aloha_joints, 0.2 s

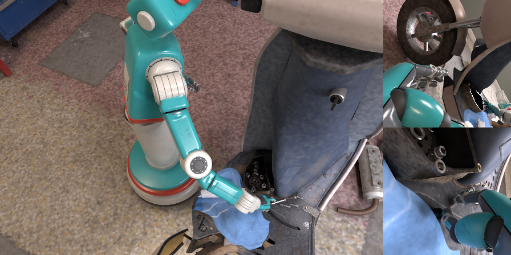R joints 15 45 -4 44 97 -33 -77, 286 -409 321, -8 -13 -99, 97 20 -10, 30, tips 14 44 73, 10 75 80, 3 94 74, -6 25 39, -14 25 36. L joints -14 59 -45 108 26 41 106, 192 90 475, 10 -98 17, -90 -2 44, 63, tips 10 8 81, 14 -69 82, 3 -70 83, -8 -70 80, -19 -69 68. Torso joints 6. Camera 71 -689 1342, 7 56 -83, 96 -28 -11
[-0.250, 1.037, -0.777, 1.880, 0.446, 0.711, 1.854, 1.00, 0.010, 0.008, 0.081, 0.014, -0.069, 0.082, 0.003, -0.070, 0.083, -0.008, -0.070, 0.080, -0.019, -0.069, 0.068, 0.262, 0.793, -0.062, 0.775, 1.690, -0.579, -1.352, 0.48, 0.014, 0.044, 0.073, 0.010, 0.075, 0.080, 0.003, 0.094, 0.074, -0.006, 0.025, 0.039, -0.014, 0.025, 0.036, 0.006]

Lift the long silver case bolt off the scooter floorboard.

[-0.250, 1.037, -0.777, 1.880, 0.446, 0.711, 1.854, 1.00, 0.010, 0.008, 0.081, 0.014, -0.069, 0.082, 0.003, -0.070, 0.083, -0.008, -0.070, 0.080, -0.019, -0.069, 0.068, 0.302, 0.785, -0.046, 0.708, 1.702, -0.605, -1.487, 0.48, 0.014, 0.044, 0.073, 0.010, 0.076, 0.078, 0.003, 0.094, 0.074, -0.006, 0.024, 0.039, -0.014, 0.024, 0.037, 0.006]
